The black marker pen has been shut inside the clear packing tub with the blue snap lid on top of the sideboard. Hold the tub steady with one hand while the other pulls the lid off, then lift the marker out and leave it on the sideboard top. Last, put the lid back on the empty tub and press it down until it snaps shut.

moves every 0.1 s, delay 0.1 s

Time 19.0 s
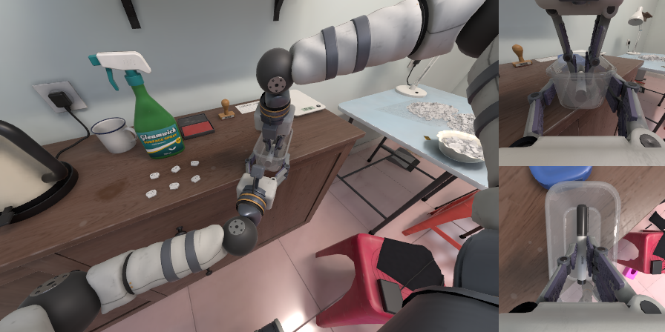C546 R517576345510595529594500467016e573502311 L514580335533504594594500467078e432578255

R498459501e502487492
R490463512500497500500e492490497
R481473525500494500500e480495504
R472485536500491500500e469499509
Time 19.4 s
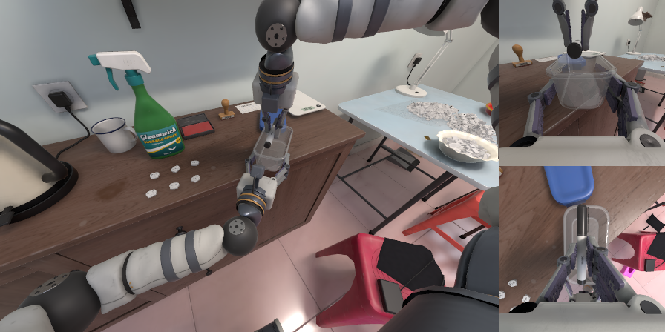C546 R514560348509595529595500469016e573497308 L514580335533504594594500467078e432578255

R467496541501489500500e463505512
R465501544502488500500e459510513
R465504544502489501500e458515513
R470513539502491501500
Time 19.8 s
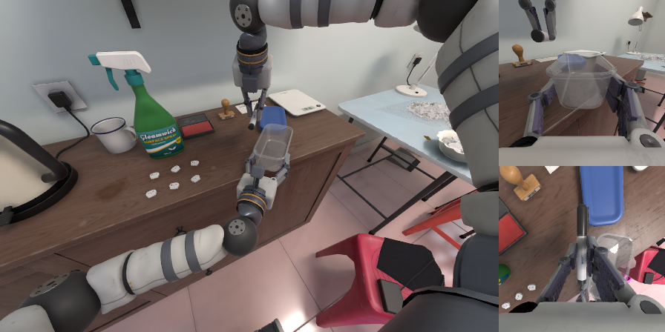C546 R502558364506596529599499483016e559498313 L514580334533504594594500467078e432578255

R475524532502492501500
R485534519
R494538508
R499534502501499500500
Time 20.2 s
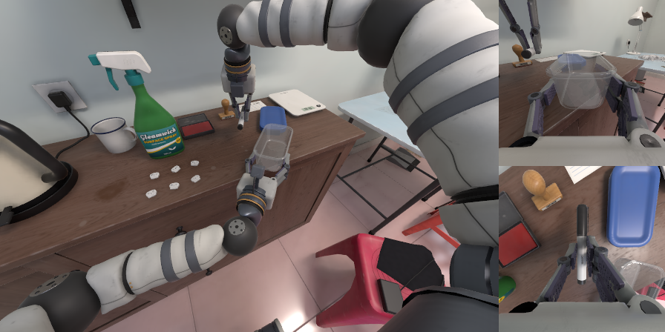C546 R493568374503595530600500492016e546506316 L514580334533504594594500467078e432578255

R500527500
R500520500
R500515500500500500522
R500509500
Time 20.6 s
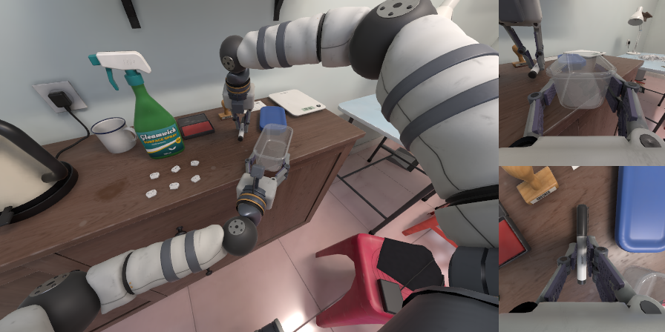C546 R493578375503595531600500492016e545510318 L514580334533504594594500467078e432578255

R500504500
hold
hold
hold
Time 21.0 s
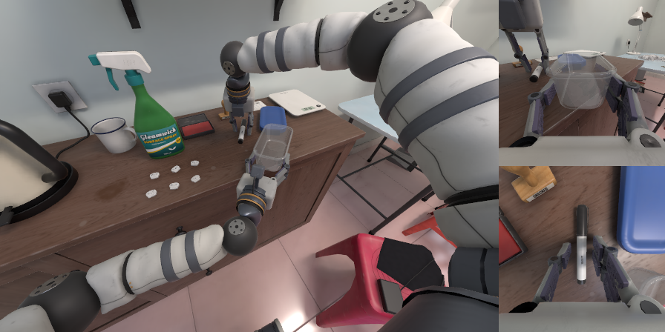C546 R493580375503595530600500492038e545511318 L514580335533504594594500467078e432578255

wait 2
R500487500e502497499
R503474501501500500540e505491498
R515467507502500500540e513488497
R529473514502500500540
R541482521502500500540
